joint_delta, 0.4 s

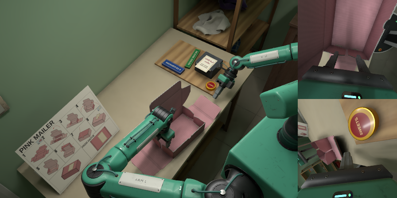R joints 66 68 -97 100 -52 47 -170, 501 -290 43, -1 71 -70, -11 -70 -71, 0. L joints 78 36 -99 115 74 -81 -4, 479 118 82, 1 2 -100, -100 -9 -1, 59. Torso joints 671. Base. Camera 0 525 1253, 49 -36 -80, -65 -75 -6

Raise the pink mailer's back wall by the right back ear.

R479485509474534513472500 L491499496490498509492501 T499 B500500500
